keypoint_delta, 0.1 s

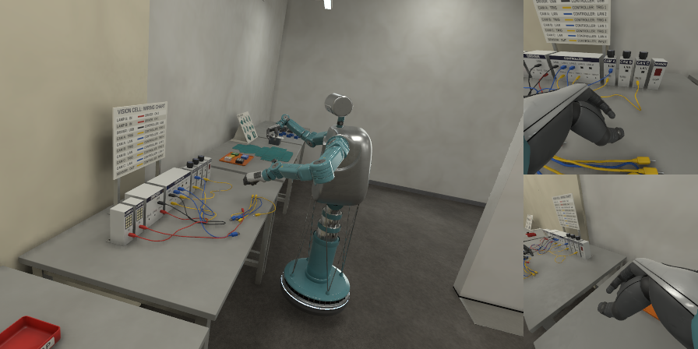R 145 462 2287, 8 75 -66, -99 0 -13, 11, tips 15 28 124, 15 66 125, 6 43 74. L 17 590 1608, -17 74 64, 97 1 25, 12, tips 15 -28 124, 15 -66 125, 6 -43 74. Base. Camera 694, 5 31 95, 99 -14 0

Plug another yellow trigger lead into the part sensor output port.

R500500500504500501496500499t500501500i500500500m500500500 L507512506532500500521500510t500500500i500500500m500500500 B500500500
